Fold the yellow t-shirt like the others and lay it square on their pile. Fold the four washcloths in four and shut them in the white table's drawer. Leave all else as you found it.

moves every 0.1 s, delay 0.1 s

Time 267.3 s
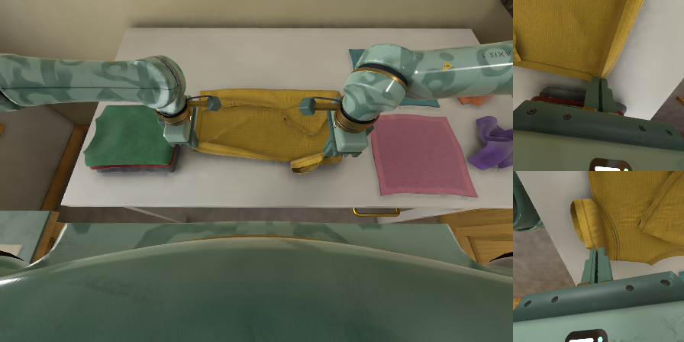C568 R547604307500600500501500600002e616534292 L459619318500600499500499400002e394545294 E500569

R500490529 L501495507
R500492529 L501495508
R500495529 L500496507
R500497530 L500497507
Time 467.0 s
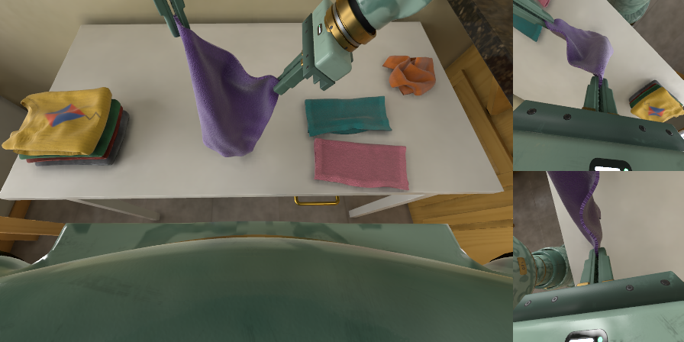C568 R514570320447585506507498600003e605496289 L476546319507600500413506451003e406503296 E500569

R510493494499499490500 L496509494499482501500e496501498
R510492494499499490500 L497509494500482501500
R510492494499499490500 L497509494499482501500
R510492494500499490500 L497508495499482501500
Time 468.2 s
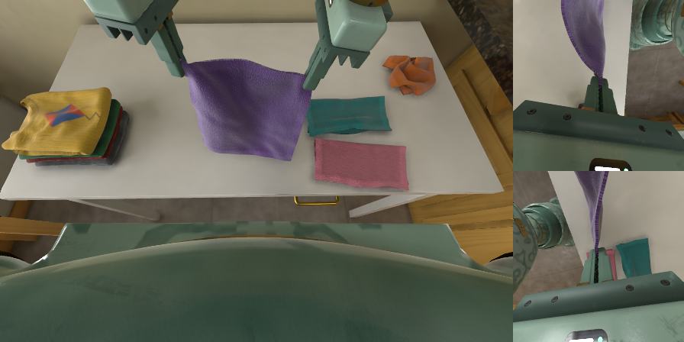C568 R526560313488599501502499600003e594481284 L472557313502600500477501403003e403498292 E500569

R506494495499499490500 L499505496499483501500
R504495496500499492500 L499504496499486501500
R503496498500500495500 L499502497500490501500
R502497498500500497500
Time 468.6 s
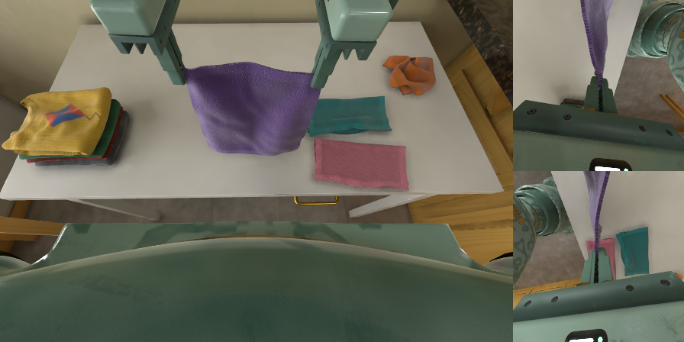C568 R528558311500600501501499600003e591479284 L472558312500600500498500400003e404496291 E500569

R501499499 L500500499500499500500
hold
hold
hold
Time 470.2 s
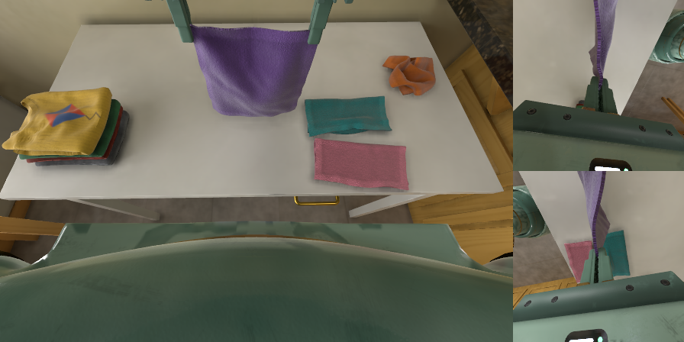C568 R529559342499600499501501600003e581488295 L471559343500600499499499400003e414503301 E500569

R500502543 L501502543
R500502543 L502502543
R500504541 L502505540500500500500
R500513529 L501514528
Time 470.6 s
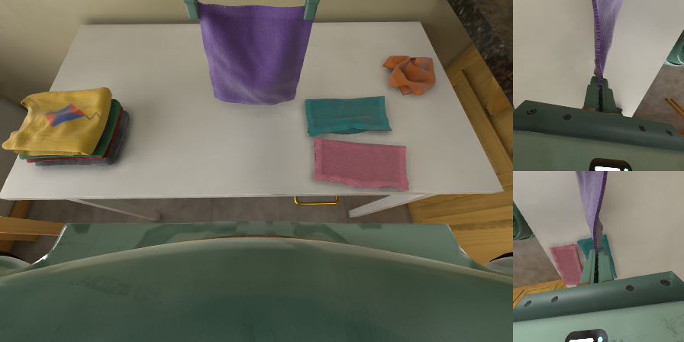C568 R529561361499600499501501600003e571496303 L472560361500600499499499400003e426509307 E500569

R500522513 L500522513
R499527493 L500526493
R499528476e521505500 L500527477e479505496
R499527467e525500496 L500527468501500499500
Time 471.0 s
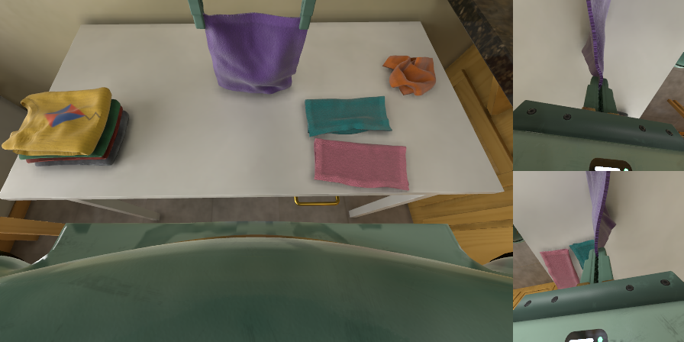C568 R529572360500600500501500600003e573501305 L472572360500600500499500400003e424514307 E500569

R500526465e522500496 L500526466
R500527465 L499526466
R500527466 L499527467
R500527466 L500527467
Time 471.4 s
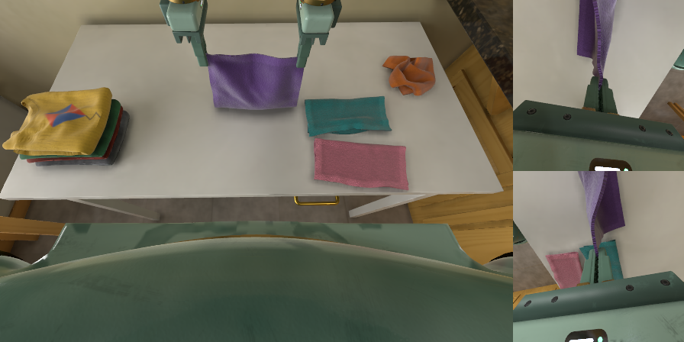C568 R529584346500600501501499600003e581502304 L472584346500600500499500400003e414517305 E500569

R500528467 L500528467500500500500
R500530469 L500530469
R500531471 L500530472
R500525478 L500525479
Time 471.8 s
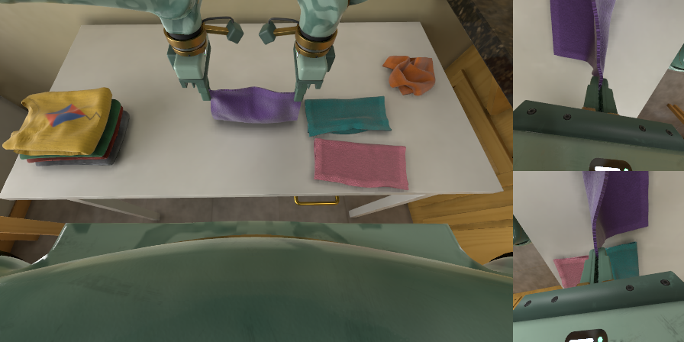C568 R529597333500600500501500600003e584505304 L472597333500600500499500400003e410522304 E500569

R500517486 L500518486
R500509493 L500509493
hold
R500500499
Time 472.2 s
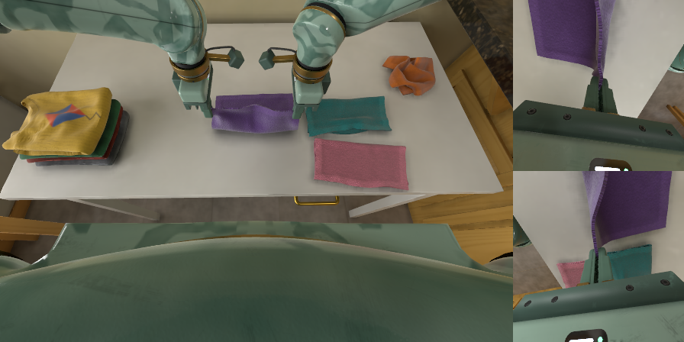C568 R529602329500600500501500600003e584507305 L472602329500600500499500400003e409525304 E500569

hold
hold
hold
hold
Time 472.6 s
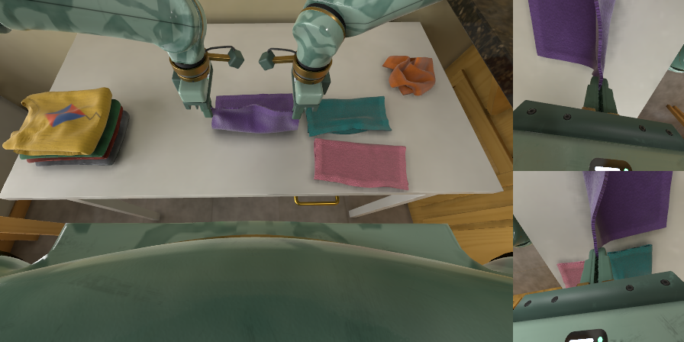C568 R529602329500600500501500600003e584507305 L472602329500600500499500400003e409525304 E500569

hold
R500499499 L500500498
R500499497 L500500497 B502500500
R500499495 L500499495 B504500500
R500500494 L500499494 B506500500
R500500493 L499500493 B508500500
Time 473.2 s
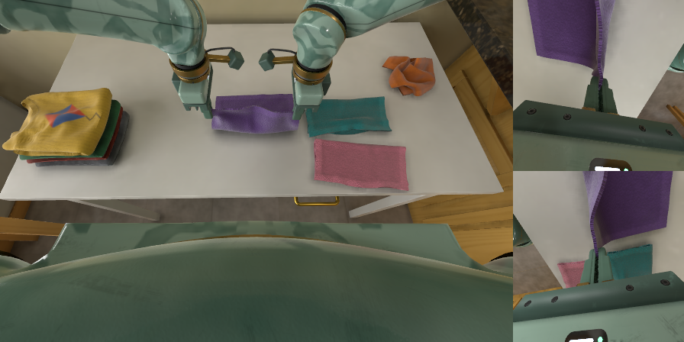C568 R529602327500600500501500600003e585507305 L472602328500600500499500400003e408525304 E500569

R500499491 L499500491 B509500500
R500499489 L500500489 B510500500
R500499487 L500499487 B512500499
R500500486e499494498 L500499486 B514500499
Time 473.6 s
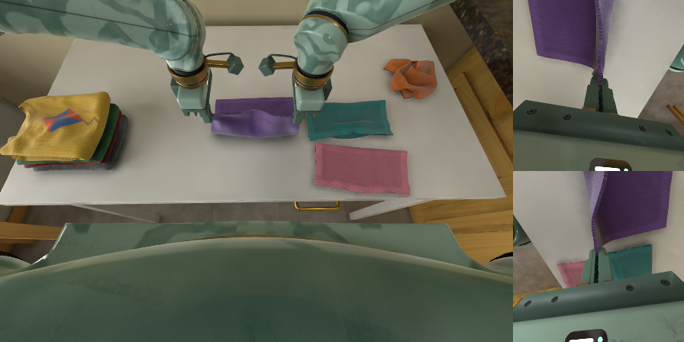C568 R529602323500600500501500600003e586506305 L472602324500600500499500400003e407524304 E500569

R500500486 L500500486 B514500500
R499500485 L499500485 B515500500
R499499483 L499499483e498494498 B516500500
R500499483 L500499483 B516500499
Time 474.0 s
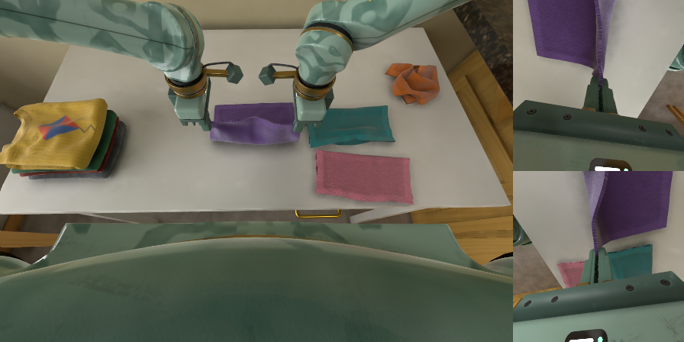C568 R529602317500600500501500600003e585504304 L471601317500600500499500400003e406523303 E500569

R500500483499499500500 L500499484500499500500 B516500499
R500499483 L500499483 B517500499
R500499484 L500500483 B517500500
R500500484 L500500484 B516500500
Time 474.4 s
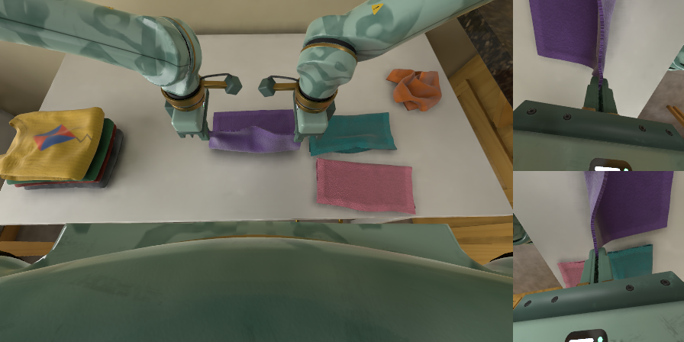C568 R529602310500600500500500600003e586503304 L471601310500600500500500400003e405522303 E500569

R500500484 L500499485 B515500500
R500499484 L500499485 B514500499
R500499486 L499500486 B513500499
R500499487 L499500487 B513500500
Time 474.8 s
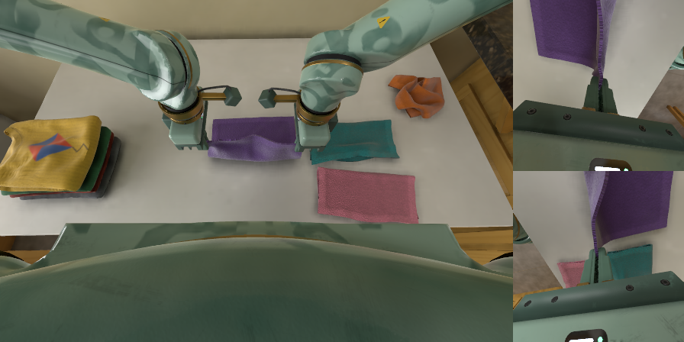C568 R529602304500600500500500600003e585502303 L471601304500600500500500400003e405521302 E500569

R499499489 L500499488 B512500500
R499500491 L500499490 B510500500
R500500491 L500500491 B508500500
R500499492 L500500493 B506500500
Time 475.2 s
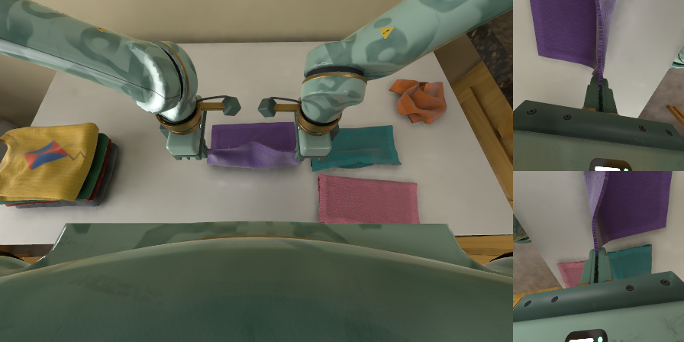C568 R528602299500600500500500600003e585502303 L471601299500600500500500400003e405521301 E500569

R500499495 L500499495 B504500500
L500499497 B502500500
hold
hold
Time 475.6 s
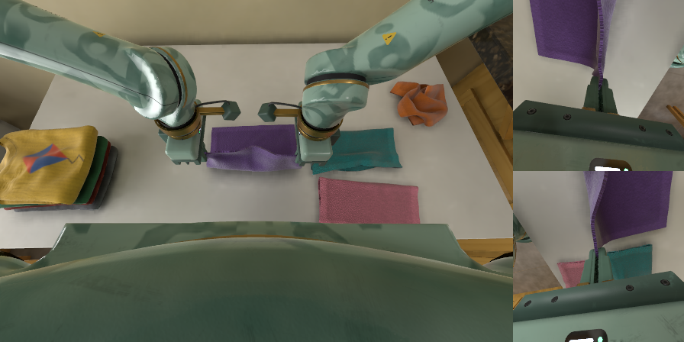C568 R528602298500600500500500600003e585502302 L471601298500600500500500400003e405520301 E500569

hold
R501499505498500500500 L500500503498500500500
R501499510496500500500 L499499508496500500500
R502499516494500500500 L499499512494500500500
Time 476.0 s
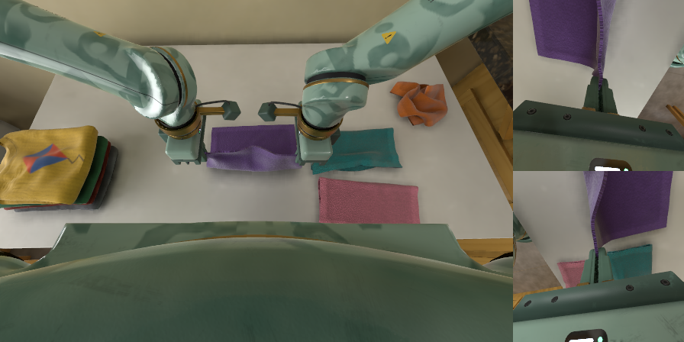C568 R529602299500600498500502600003e586502303 L471601299500600498500498400003e405521301 E500569

R502499520492500500500 L498500515492500500500
R501501522491500500500 L499501518490500500500
R500503521490500500500 L500502519490500500500
R500505520489500500500 L500505519490500500500
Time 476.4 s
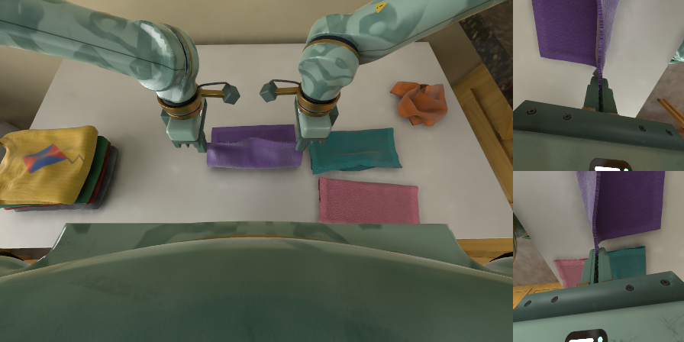C568 R529602308500599486500514599003e587507304 L471602306500599485500485401003e405523302 E500569

R500507520490500500500 L500507519489500500500
R500509519490500500500 L500509519489500500500
R500510518490500500500 L501511518490500500500
R500512517489500500500 L501512517489500500500
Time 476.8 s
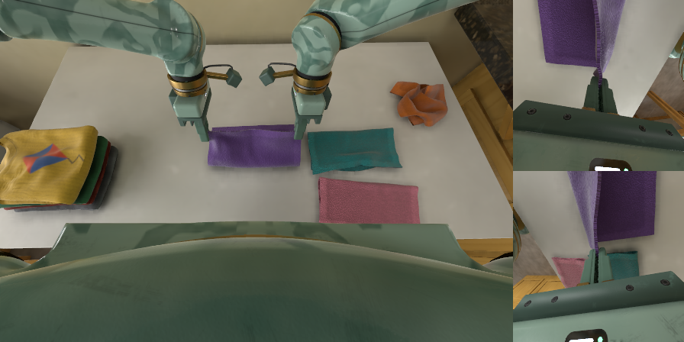C568 R529605316500595470501530595003e584515307 L471605314501595470500470405003e410528305 E500569

R501513517489500500500 L501513516489500500500
R501514516489499500500 L500514515489500500500
R500515514489499500500 L500515513489500501500
R499513510492500499500e485526505 L500513510492500501500
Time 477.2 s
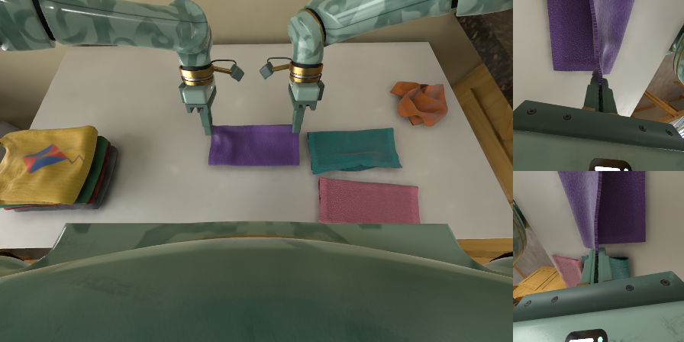C568 R529611323500589454500546589003e576525311 L471611322501589454500454411003e419535308 E500569

R500509506495500499500 L500509506495500500500
R500504503497500500500 L500504502
L500501500499500500500
hold
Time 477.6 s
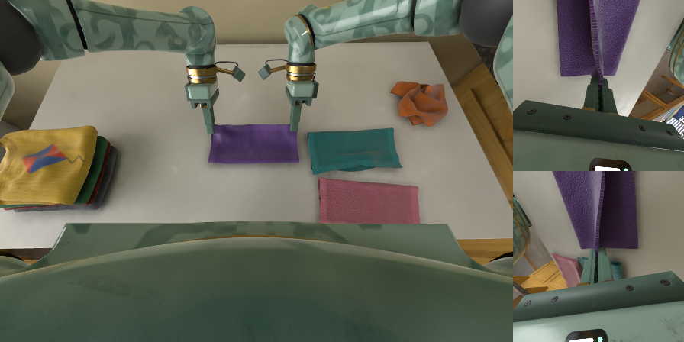C568 R529614326500585447500553585003e573531311 L471614324500585448500448415003e422538309 E500569

hold
hold
R500501501 L500501502
R500503502499500500500 L500503504499500500500
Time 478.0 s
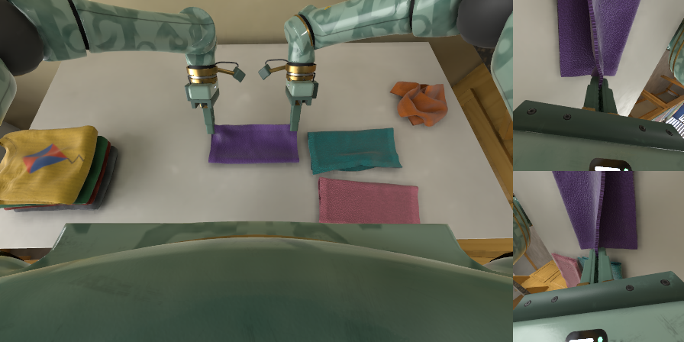C568 R529614326500585448500552585003e573531311 L471614325500585448500448415003e423539309 E500569

R500506504498500500500 L500506506497500500500
R500507506497500500500e493514500 L500508508497500500500
R500509506497500500500e492518500 L500509508497501500500e512515501
R500510505497500500500e491517500 L500509507497500501500e511517500
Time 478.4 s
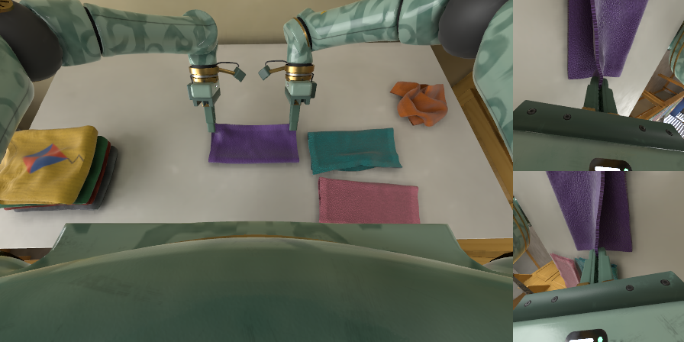C568 R529617329500583444500556583003e570536312 L471618328500583444499444417003e427543310 E500569

R500510505e491514500 L500510506e510516499
R500509505 L500510505500500500500e508513499
R500508504 L500508504e505511498
R500506502 L500506502e504509499
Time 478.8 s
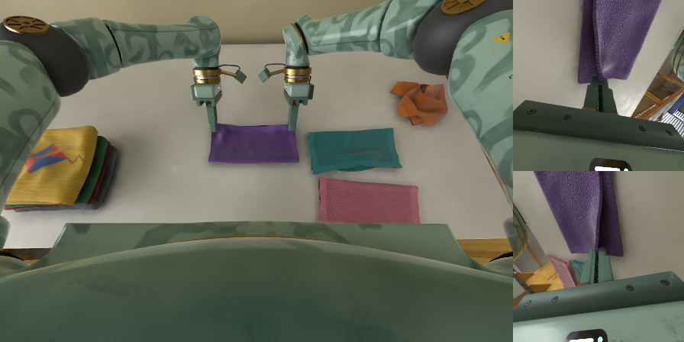C568 R529622331500582443500557582003e567541311 L471622331500582443500443418003e431549309 E500569

R500503501 L500503501
hold
hold
hold
R500499500500500500513 L500499500500500500512
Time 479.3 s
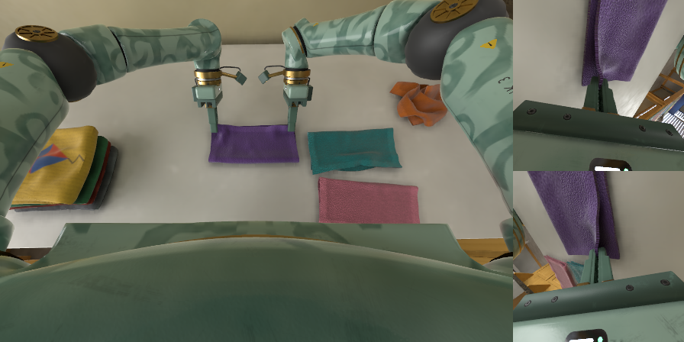C568 R529623331500582443500557582003e566542311 L471623331499582443500443418003e431550309 E500569

hold
hold
hold
hold
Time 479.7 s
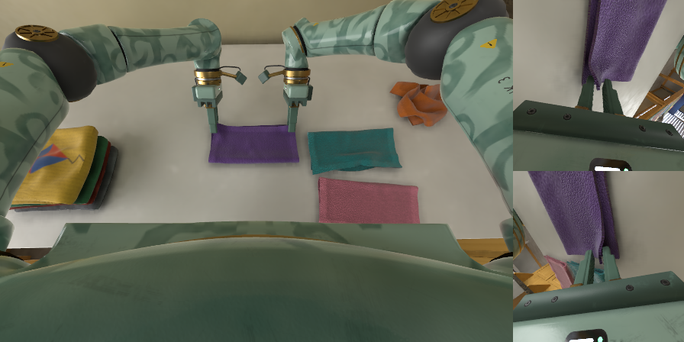C568 R529623331500582443500557582016e566542311 L471623331499582443500443418015e431550309 E500569

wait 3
R500499503 L499500502
R500499507 L499500506
R500499511e490511499 L500499510e510508500
R500499513 L500499512e513509500
R500498514499500500500 L500499512499500500500e516508499
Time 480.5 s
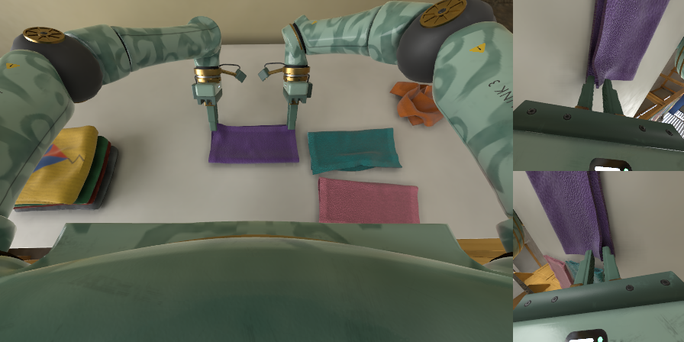C568 R529622335500582443500557582016e562546311 L471622334500582443500443418015e435553309 E500569

R500496513 L500496513e517506499
R499493511501500500500 L500493511501500500500e510503500
R500490508503500500500 L500490509503500500500e501498500
R500487504506500500500e519485504 L500487506506499500500e486494500
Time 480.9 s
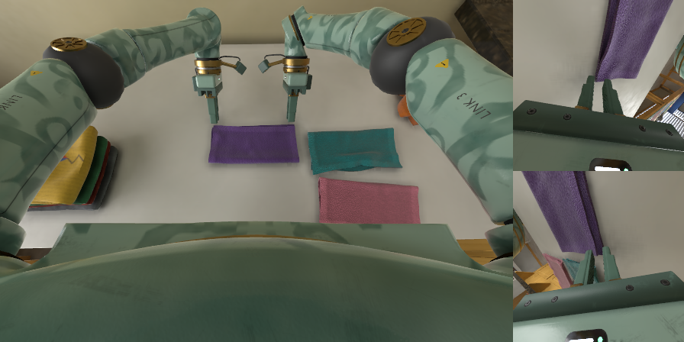C568 R529620340500582443500557582016e556547310 L470620339500582443499443418015e440554309 E500569

R500486502508500500500 L500486503508500500500
R500485501509500500500 L500485501509500500500
R500485500509500500500 L500485501509500500500
R500485500508501500500 L500485500508500500500
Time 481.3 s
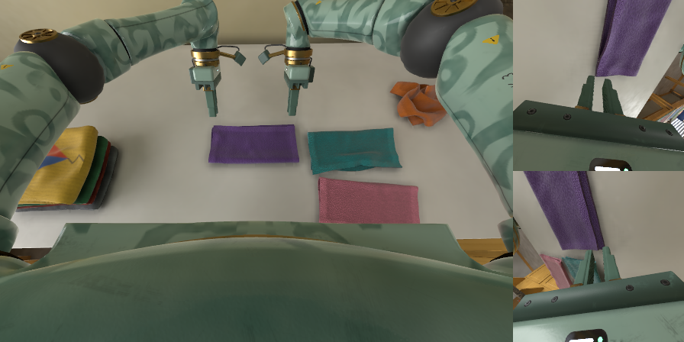C568 R529615341500588453500547588016e568538312 L470615341500588453500453412015e430550309 E500569

R500485499507501500500 L500485499507500500500
R500485498506500500500 L500484499506500499500
R500485498505500500500 L499485499505500499500
R500488498504500500500 L500488499504500500500
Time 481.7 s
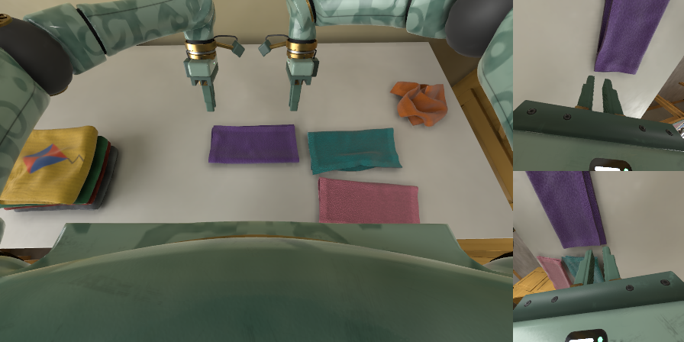C568 R529608341500593462501538593016e575531311 L470608341500593462499462407015e423546308 E500569

R500492499503500500500 L500492499503500500500
L500496499
R500498499
R500499499
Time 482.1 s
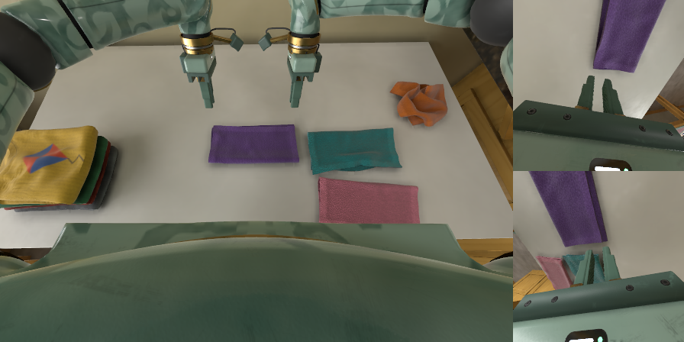C568 R529606341500594466501534594016e576530311 L470606340500594466499466406015e421544308 E500569

hold
R501499499501500500524
R504497500503502499500
R508494501506504497500
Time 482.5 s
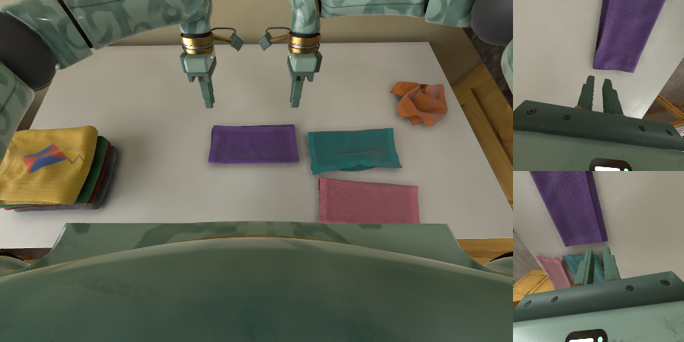C568 R529605341500594467501533594038e578529311 L470606340500594465499465406015e421544308 E500569

R514492503510507495500
R518491504512509493500
R521492504513509493500
R522494504514509493500
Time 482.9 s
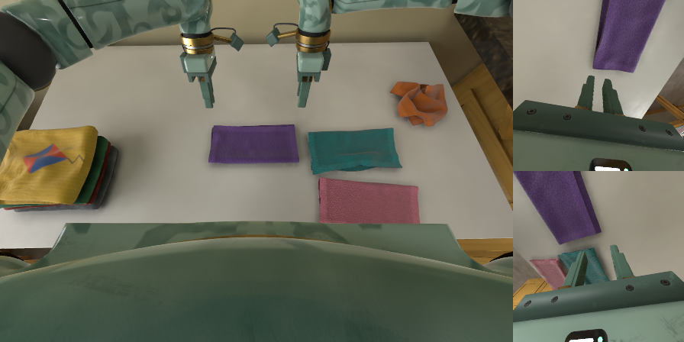C568 R536602342505598481514519597040e585523308 L470606340500594465499465406015e421544308 E500569

R524495505514509493500
R525495505513509493500
R526496506513510493500
R527496506513510493500
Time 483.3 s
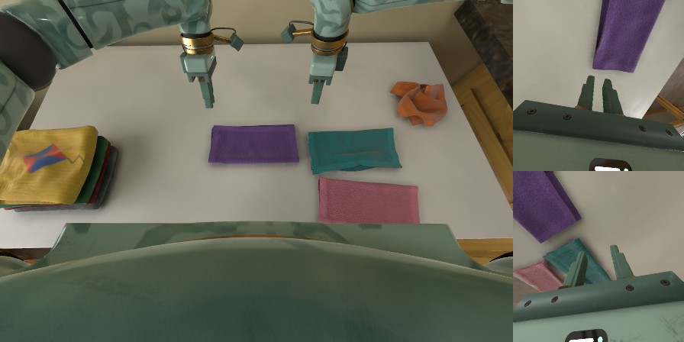C568 R546600345514599499528497596040e593518305 L470606340500594465499465406015e421544308 E500569

R528498506513509492500
R528498506513509492500
R529498506514509492500
R530498507514509493500
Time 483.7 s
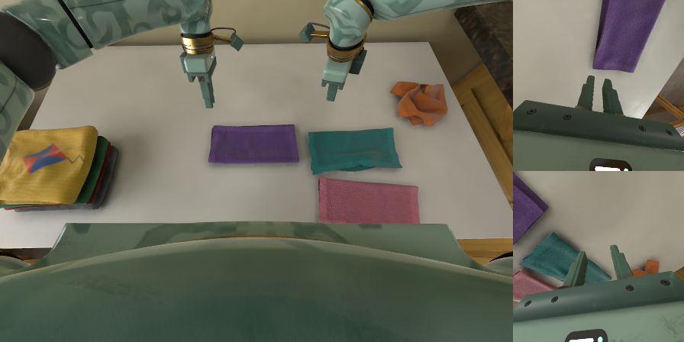C568 R558600348526595516540475588040e598515302 L470606340500594465499465406015e421544308 E500569

R531500507513509493500
R533502508513510493500
R534505509513510492500
R536508511513509492500
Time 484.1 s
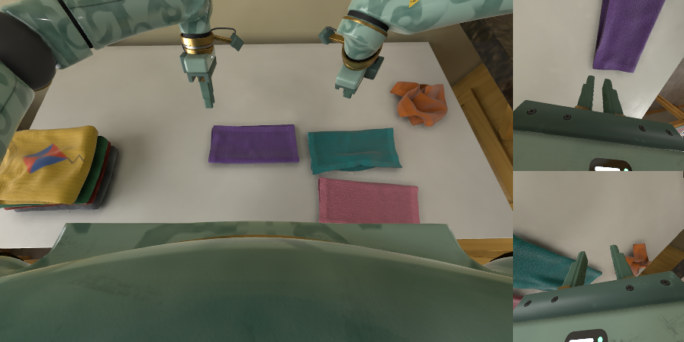C568 R572600351538588530548454575040e602515300 L470606340500594465499465406015e421544308 E500569

R538511512514509492500
R539513513514509493500
R539515513513509493500e501512502
R539516513513509493500
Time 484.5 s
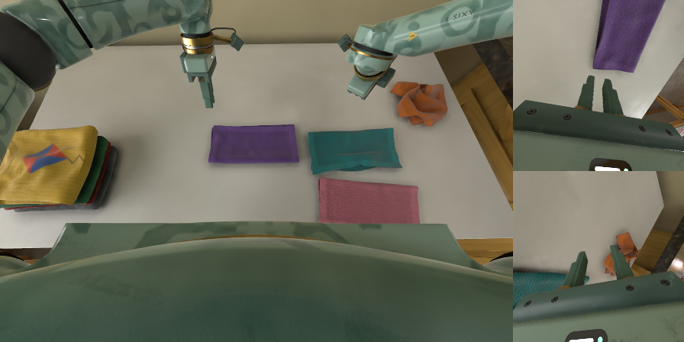C568 R588605357552576539551435557040e604520300 L470606340500594465499465406015e421544308 E500569

R538517514513509493500
R537517513512508493500
R530514510509506494500
R520510507507504496500
